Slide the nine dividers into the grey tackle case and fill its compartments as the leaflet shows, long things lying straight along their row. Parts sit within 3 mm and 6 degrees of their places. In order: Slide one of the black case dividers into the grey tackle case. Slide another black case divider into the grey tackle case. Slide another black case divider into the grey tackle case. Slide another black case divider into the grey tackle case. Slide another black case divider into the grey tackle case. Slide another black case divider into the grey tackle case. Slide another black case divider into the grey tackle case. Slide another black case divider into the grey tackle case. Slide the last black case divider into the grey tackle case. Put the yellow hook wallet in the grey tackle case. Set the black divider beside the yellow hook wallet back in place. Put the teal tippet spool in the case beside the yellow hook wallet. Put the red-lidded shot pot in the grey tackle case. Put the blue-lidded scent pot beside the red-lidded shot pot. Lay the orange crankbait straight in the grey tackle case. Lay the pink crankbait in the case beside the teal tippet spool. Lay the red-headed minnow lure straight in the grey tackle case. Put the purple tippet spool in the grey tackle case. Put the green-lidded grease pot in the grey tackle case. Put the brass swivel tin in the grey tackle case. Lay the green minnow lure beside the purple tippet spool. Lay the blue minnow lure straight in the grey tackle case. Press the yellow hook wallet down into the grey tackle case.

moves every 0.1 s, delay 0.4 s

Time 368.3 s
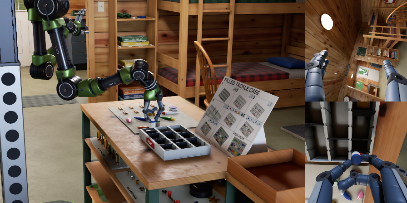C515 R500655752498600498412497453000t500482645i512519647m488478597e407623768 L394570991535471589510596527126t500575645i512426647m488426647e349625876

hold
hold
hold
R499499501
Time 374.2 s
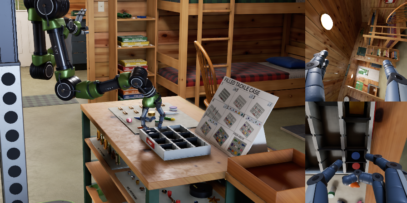C515 R500661747498600497411497455036t500454648i512531647m488483609e405624768 L394570991535471589510596527126t500575645i512426647m488426647e349625876

Rt500489496m500510508
Rt500490496m500511508
Rt500491496m500511507
Rt500492497m500512507
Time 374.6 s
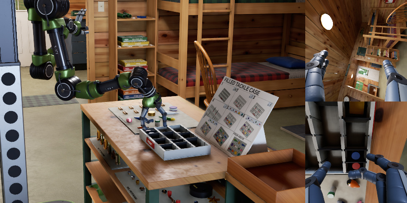C515 R500661747498600497411497455069t500427642i512533647m488492620e405624768 L394570991535471589510596527126t500575645i512426647m488426647e349625876

Rt500493496m500512506
Rt500492495m500513506
Rt500492494m500513505
Rt500493495m500513504
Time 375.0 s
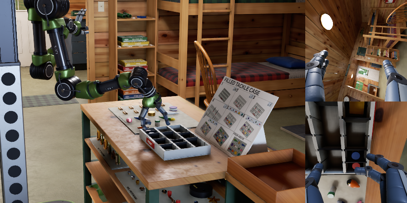C515 R500661747498600497411497455087t500414638i512533647m488503629e405624768 L394570991535471589510596527126t500575645i512426647m488426647e349625876

Rt500494495m500514504
Rt500496496m500513503
Rm500511503
Rm500508502
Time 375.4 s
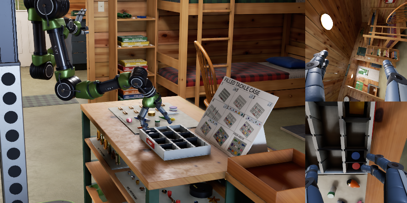C515 R500661747498600497411497455106t500403632i512533647m488519638e405624768 L394570991535471589510596527126t500575645i512426647m488426647e349625876

Rm500507502
Rt500499500m500506502
Rm500505502
R499495500m500505502e501495500 L499495500e500496500
